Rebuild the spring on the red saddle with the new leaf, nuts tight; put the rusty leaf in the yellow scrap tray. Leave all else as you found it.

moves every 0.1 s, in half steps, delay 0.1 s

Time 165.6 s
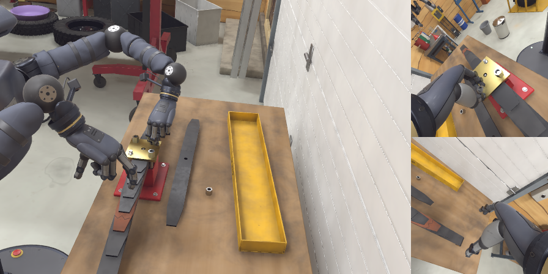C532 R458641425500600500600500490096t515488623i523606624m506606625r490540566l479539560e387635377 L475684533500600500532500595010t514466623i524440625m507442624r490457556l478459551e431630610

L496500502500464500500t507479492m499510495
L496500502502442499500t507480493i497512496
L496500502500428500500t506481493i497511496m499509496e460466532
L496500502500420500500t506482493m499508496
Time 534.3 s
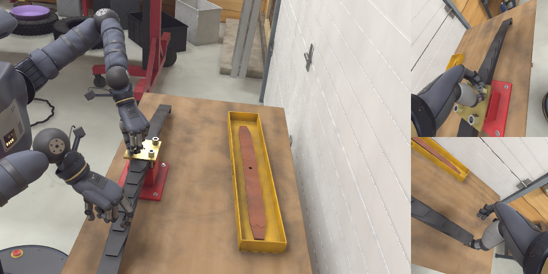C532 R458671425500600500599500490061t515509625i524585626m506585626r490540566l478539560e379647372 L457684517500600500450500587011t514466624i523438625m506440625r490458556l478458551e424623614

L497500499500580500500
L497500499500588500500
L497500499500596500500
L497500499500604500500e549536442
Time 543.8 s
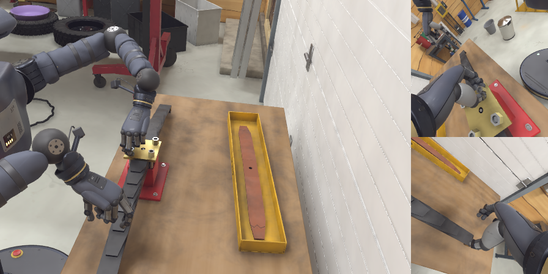C532 R458671425500600500599500490061t515509625i524585626m506585626r490540566l478539560e379647372 L457684517500600500527501596010t516467624i524442625m505440625r490457556l478458551e431631609

Lt501475489m501512494
hold
L501498502502504499500
L501498502502512499500
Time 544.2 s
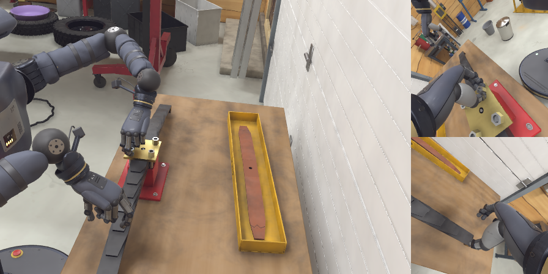C532 R458671425500600500599500490061t515509625i524585626m506585626r490540566l478539560e379647372 L457684517500600500527500596011t516467624i524442625m507440625r490457556l478458551e431631609

L501498502500518500500e506500490
L501498502500520500500
L500498500500520500500
L500498500500520500500
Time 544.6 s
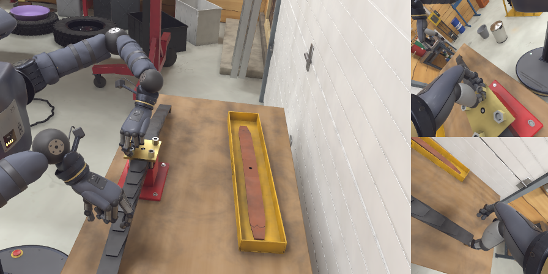C532 R458671425500600500599500490061t515509625i524585626m506585626r490540566l478539560e379647372 L457684517500600500539500592011t515466624i524442625m507440625r490457556l478458551e433632607

L501498502500520500500
L500498500500520500500t500482494i497513495m499508497
L500498500500522500500t500480493i497514494m499509496
L503498501500522500500t500477492i497515494m499510496
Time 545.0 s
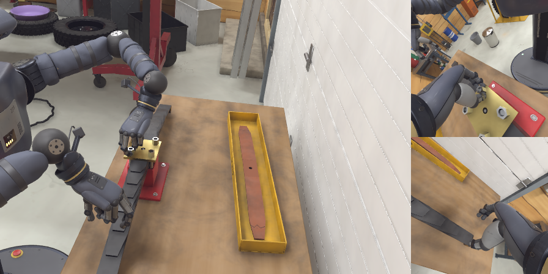C532 R458671425500600500599500490061t515509625i524585626m506585626r490540566l478539560e379647372 L457684517500600500552501585011t515467624i524442625m506440625r490457556l478458551e435634604

L503500501502520499500t501474490i497516493m499512495
L502498499502520499500e509496482
L500498500500520500500i496517493
L502500499500522500500
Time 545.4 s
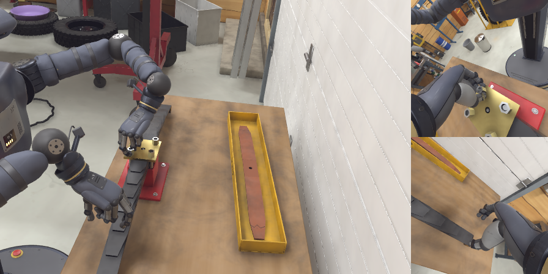C532 R458671425500600500600500490061t515509625i524585626m506585626r490540566l478539560e379647372 L457684517500600500566500576010t516466624i524442625m505440625r490457556l478458551e437634601

L502500499500518500500
hold
hold
L502500499500508500500
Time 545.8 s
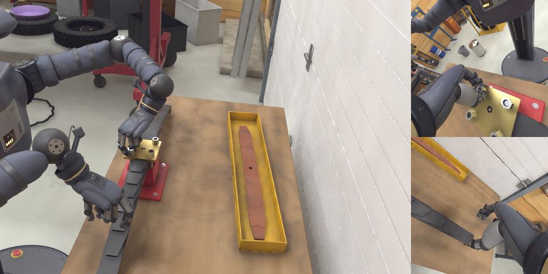C532 R458671425500600500600500490061t515509625i524585626m506585626r490540566l478539560e379647372 L457684517500600500571501570011t517467624i523441626m505441625r490457556l478458551e438635599

L502500499499516498500t498475489m501510495
L502500499502520499500
L502500499502520499500
L502500499500520500500e508496480
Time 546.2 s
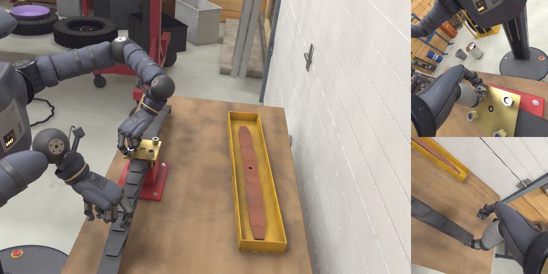C532 R458671425500600500599500490061t515509625i524585626m506585626r490540566l478539560e379647372 L457684517500600500578500562011t517467624i523441626m506440625r490457556l478458551e440636596

L502500499500522500500
L502500499500522500500t496475490
L502500499500520500500
L502500499502520499500
